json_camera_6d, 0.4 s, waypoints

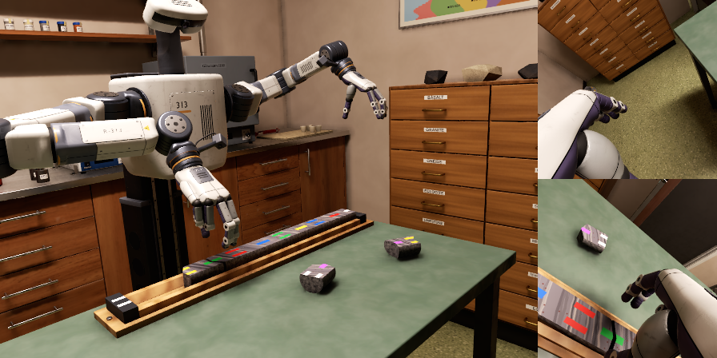R -100 110 829, 6 98 21, 67 12 -73, 62, tips 15 8 124, 24 85 126, 6 85 125, -10 40 66, -21 39 59. L 290 -198 1331, 6 98 21, -78 -8 62, 96, tips 15 12 123, 21 -106 124, 4 -106 125, -13 -107 122, -28 -104 102. Base. Camera 366, -6 -98 -21
{"right": {"position": [-0.100, 0.110, 0.829], "rotation": [0.740, -0.183, 0.647, 0.670, 0.116, -0.734], "gripper": 0.062, "thumb": [0.015, 0.008, 0.124], "index": [0.024, 0.085, 0.126], "middle": [0.006, 0.085, 0.125], "ring": [-0.010, 0.040, 0.066], "little": [-0.021, 0.039, 0.059]}, "left": {"position": [0.290, -0.198, 1.331], "rotation": [-0.627, 0.200, -0.753, -0.777, -0.084, 0.624], "gripper": 0.096, "thumb": [0.015, 0.012, 0.123], "index": [0.021, -0.106, 0.124], "middle": [0.004, -0.106, 0.125], "ring": [-0.013, -0.107, 0.122], "little": [-0.028, -0.104, 0.102]}, "base": [0.000, 0.000, 0.000]}

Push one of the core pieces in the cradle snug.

{"right": {"position": [-0.088, 0.155, 0.854], "rotation": [0.734, -0.192, 0.651, 0.675, 0.110, -0.729], "gripper": 0.062, "thumb": [0.015, 0.008, 0.124], "index": [0.024, 0.086, 0.125], "middle": [0.006, 0.085, 0.125], "ring": [-0.010, 0.040, 0.066], "little": [-0.021, 0.040, 0.059]}, "left": {"position": [0.288, -0.199, 1.331], "rotation": [-0.627, 0.200, -0.753, -0.777, -0.083, 0.624], "gripper": 0.096, "thumb": [0.015, 0.012, 0.123], "index": [0.021, -0.106, 0.124], "middle": [0.004, -0.106, 0.125], "ring": [-0.013, -0.107, 0.122], "little": [-0.028, -0.104, 0.102]}, "base": [0.000, 0.000, 0.000]}
